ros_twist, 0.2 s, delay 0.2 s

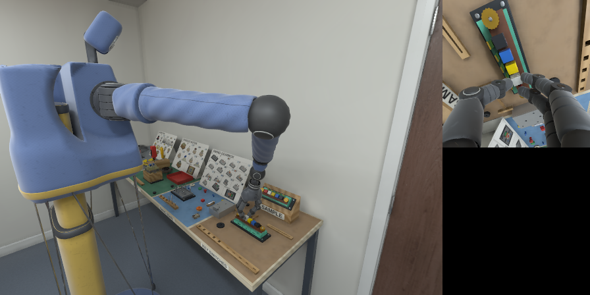R 576 -451 75, -2 23 -97, -91 40 11, 11, tips 0 -18 176, 15 17 177, -15 14 176. Base. Camera -179 -1102 720, 64 72 -26, 75 -67 -1

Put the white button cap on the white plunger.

twist: {linear: {x: 0.000, y: 0.000, z: 0.000}, angular: {x: 0.00, y: 0.00, z: 0.00}}
gripper: {position: 0.000}
thumb: {thumb_x: 0.000, thumb_y: 0.000, thumb_z: 0.000}
index: {index_x: 0.000, index_y: 0.000, index_z: 0.000}
middle: {middle_x: 0.000, middle_y: 0.000, middle_z: 0.000}
cmd_vel: {linear: {x: 0.000, y: 0.000}, angular: {z: 0.00}}
